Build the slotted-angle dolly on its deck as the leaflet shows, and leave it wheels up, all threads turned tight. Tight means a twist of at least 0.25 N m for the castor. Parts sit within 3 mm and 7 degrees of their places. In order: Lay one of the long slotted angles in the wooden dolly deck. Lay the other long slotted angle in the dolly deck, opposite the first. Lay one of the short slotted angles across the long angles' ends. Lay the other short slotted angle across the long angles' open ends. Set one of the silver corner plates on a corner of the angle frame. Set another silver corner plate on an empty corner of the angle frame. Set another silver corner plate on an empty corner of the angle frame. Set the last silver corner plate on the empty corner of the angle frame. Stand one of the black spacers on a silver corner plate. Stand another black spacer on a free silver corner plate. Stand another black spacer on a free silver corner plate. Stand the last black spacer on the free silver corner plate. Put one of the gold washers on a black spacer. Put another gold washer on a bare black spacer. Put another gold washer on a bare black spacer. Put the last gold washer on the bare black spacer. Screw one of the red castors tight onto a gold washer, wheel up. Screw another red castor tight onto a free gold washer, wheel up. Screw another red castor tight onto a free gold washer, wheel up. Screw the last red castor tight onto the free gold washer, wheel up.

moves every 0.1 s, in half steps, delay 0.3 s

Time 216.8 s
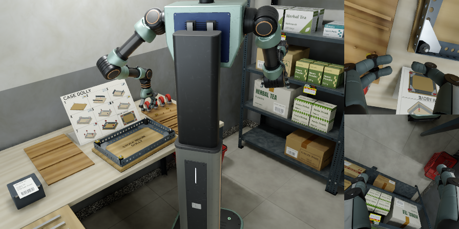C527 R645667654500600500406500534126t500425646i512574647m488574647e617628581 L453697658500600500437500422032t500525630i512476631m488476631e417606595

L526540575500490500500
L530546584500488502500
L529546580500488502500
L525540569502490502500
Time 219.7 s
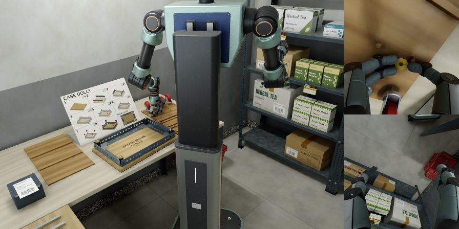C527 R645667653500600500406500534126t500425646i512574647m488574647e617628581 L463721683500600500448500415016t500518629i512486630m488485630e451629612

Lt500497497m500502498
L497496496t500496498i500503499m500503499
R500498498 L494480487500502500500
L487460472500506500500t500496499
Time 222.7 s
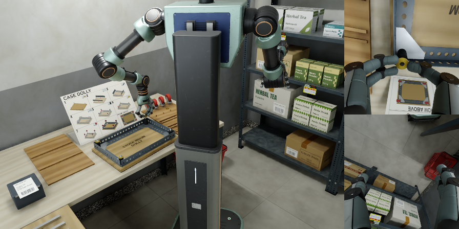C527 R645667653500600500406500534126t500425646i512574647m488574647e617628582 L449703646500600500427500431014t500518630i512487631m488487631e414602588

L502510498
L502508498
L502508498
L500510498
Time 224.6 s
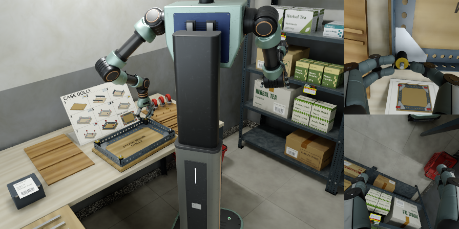C527 R645667653500600500406500534126t500425646i512574647m488574647e617628582 L449707646500600500427500431029t500524630i512479631m488479631e418606586

hold
L502484502
L503456508
L516454532500502500500
L537480568500504500500
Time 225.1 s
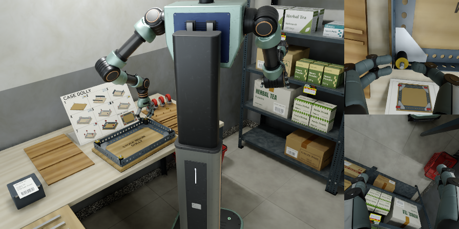C527 R645667653500600500406500534126t500425646i512574647m488574647e617628582 L449707646500600500427500431033t500525630i512476631m488476631e418606586

L555504598500506500500
L561514609500508502500
L565516612500508500500
L563514610500508500500
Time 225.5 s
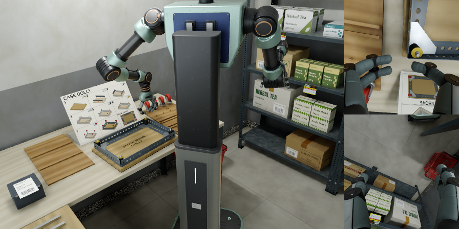C527 R644667653500600500406500534126t500425646i512574647m488574647e617628582 L454701656501600500426500433033t500525630i512476631m488476631e418607591

L563514612502508500500
L561514609502506502500
L558516605502506502500
L553520600502506500500
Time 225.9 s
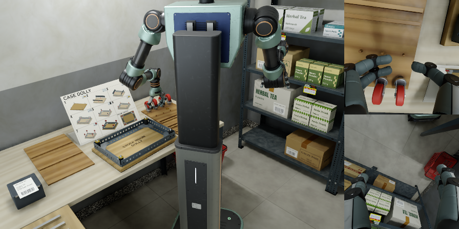C527 R645667654500600500406500534126t500425646i512574647m488574647e617628581 L469705683501600499422500438033t500525630i512476631m488476631e447628609

L540526574502506500500
L521534537
L505532505
L497516496
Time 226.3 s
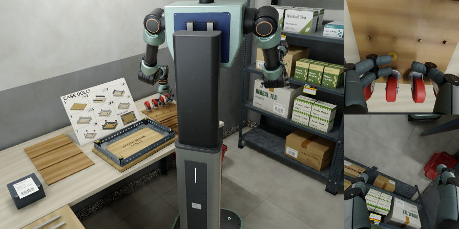C527 R645667654500600500406500534126t500425646i512574647m488574647e617628581 L480710704500600499419500441033t500525630i512476631m488476631e466628628

hold
hold
hold
L500516498
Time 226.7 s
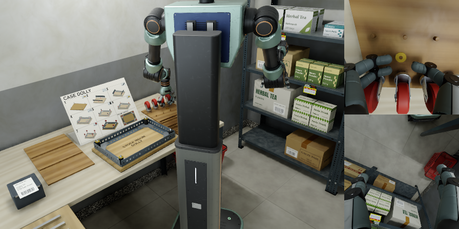C527 R645667653500600500406500534126t500425646i512574647m488574647e617628581 L481714705500600500419500441033t500525630i512476631m488476631e468627631

L498532498
L500534498
L500524498
L500512498
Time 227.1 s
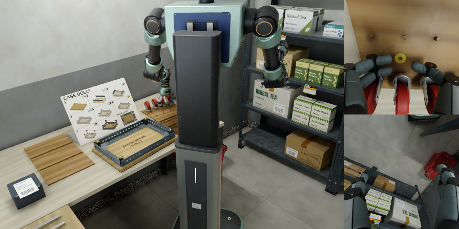C527 R645667653500600500406500534126t500425646i512574647m488574647e617628581 L481716705500600500419500441033t500525630i512476631m488476631e469627631

hold
hold
hold
Lt500494500i500504500m500504500
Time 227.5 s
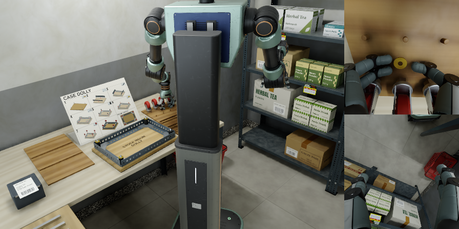C527 R645667653500600500406500534126t500425646i512574647m488574647e617628581 L481721705500600500419500441032t500525630i512476631m488476631e471626634

Li500505500m500505500
hold
L499502496t500497500i500505500m500505500
Li500505500m500505500
hold
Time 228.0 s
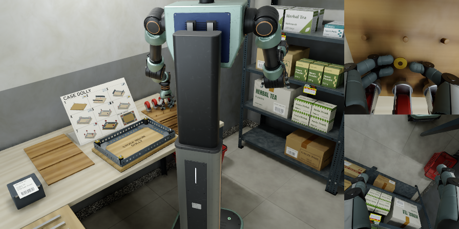C527 R645667653500600500406500534126t500425646i512574647m488574647e617628581 L481721705500600500419500441025t500521629i512479630m488479630e471626634

Lt500498501i500504501m500504501
Lt500497501i500504501m500504501
Li500504501m500504501
Lt500501500i500501500m500505500
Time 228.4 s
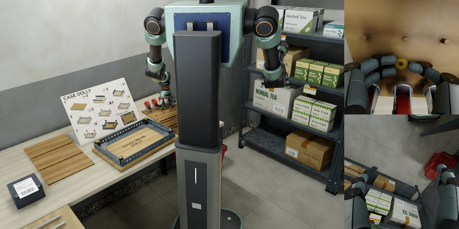C527 R645667653500600500406500534126t500425646i512574647m488574647e617628581 L481721705500600500419500441018t500519629i512484630m488484630e471626634

Lt500499499i500501499m500501499
Lt500497498i500502498m500502498
L497498494
L497478494t500496499i500503499m500503499
L497458486
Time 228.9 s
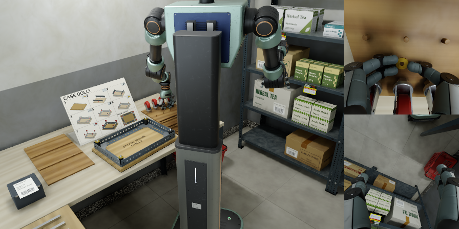C527 R645667653500600500406500534126t500425646i512574647m488574647e617628581 L481721705500600500419500441015t500519629i512486631m488486631e471626634

L501454453500504500500
L505466416500510500500
L506474391500514500500
L508478377500514500500
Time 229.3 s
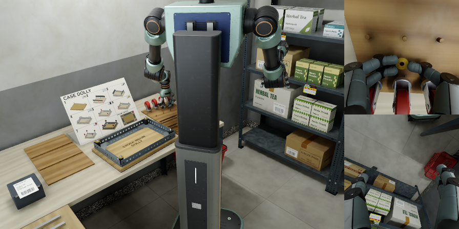C527 R645667654500600500406500534126t500425646i512574647m488574647e617628581 L480717704500600500419500441015t500518630i512486631m488486631e469628631

L507480373500514500500
L507480371498516500500
L509480374498516500500
L509480372498516500500
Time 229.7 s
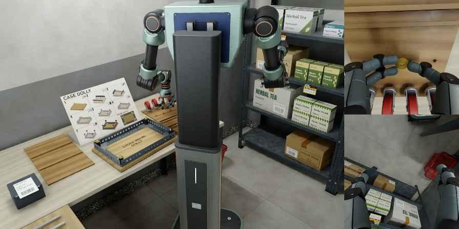C527 R645667653500600500406500534126t500425646i512574647m488574647e617628581 L482711683500600501414500448015t500518630i512486631m488486631e460633609

L507480375500514500500
L507480371500516500500
L509480372500516500500
L507480375498514498500
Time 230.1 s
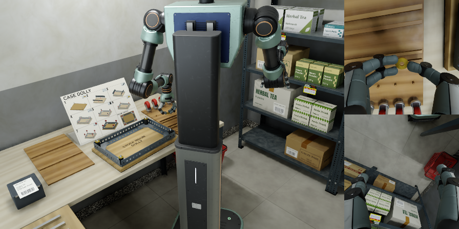C527 R645667653500600500406500534126t500425646i512574647m488574647e617628581 L484707657500600500409500459015t500518630i512486631m488486631e454631585

L507482381498514498500
L506484391500514500500
L504492422500510500500
L502502447500506500500
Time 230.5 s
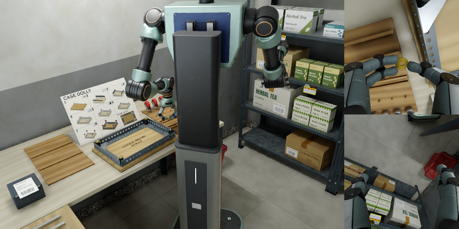C527 R645667653500600500406500534126t500425646i512574647m488574647e617628582 L485702630500600500405500469015t500518630i512486631m488486631e455623560

L500504476
hold
hold
hold
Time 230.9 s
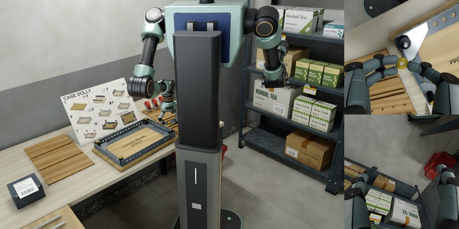C527 R645667653500600500406500534126t500425646i512574647m488574647e617627582 L487701613500600500403500476015t500518630i512486631m488486631e461613543

L500500498
hold
L501500492
L500502480
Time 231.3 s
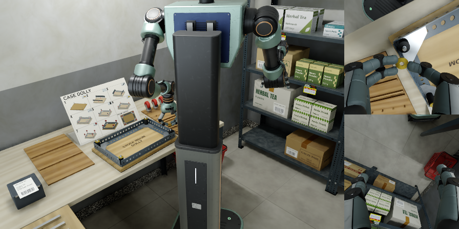C527 R645667653500600500406500534126t500425646i512574647m488574647e617627582 L487701612500600500403500476015t500518630i512486631m488486631e461613542

L500504469
L501504471
L502504479
L500504490
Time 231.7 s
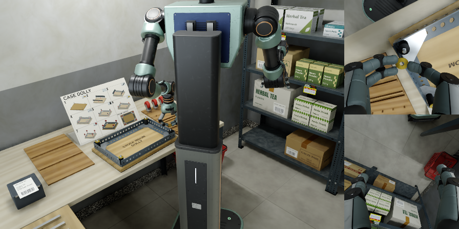C527 R645667653500600500406500534126t500425646i512574647m488574647e617627582 L487701609500600500403500476015t500518630i512486631m488486631e463611540

L499504496
hold
Lt500496497
hold
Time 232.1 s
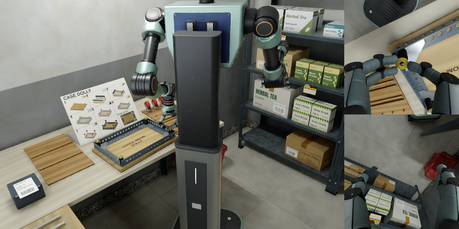C527 R645667653500600500406500534126t500425646i512574647m488574647e617627582 L487702606500600500403500476015t500518630i512486631m488486631e465609538

hold
L498500498
hold
L498504498
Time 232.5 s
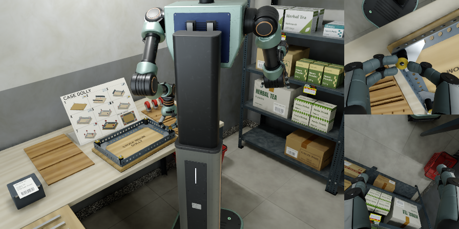C527 R645667653500600500406500534126t500425646i512574647m488574647e617627582 L487703606500600500403500476015t500518630i512486631m488486631e465609538

L500508498
L500510498
L500510498
L500510498
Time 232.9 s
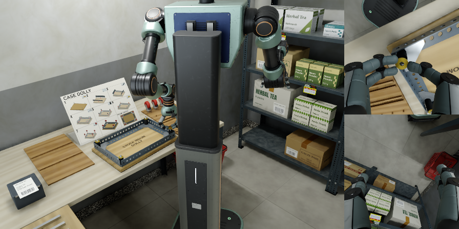C527 R645667653500600500406500534126t500425646i512574647m488574647e617627582 L487703606500600500403500476015t500518629i512486631m488486631e464610538

L500510500
L500510498
hold
L500498500t500497499
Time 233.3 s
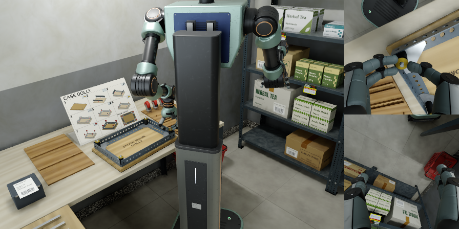C527 R645667653500600500406500534126t500425646i512574647m488574647e617627582 L487705606500600500403500476015t500518629i512486631m488486631e465610539

hold
hold
hold
L500498498
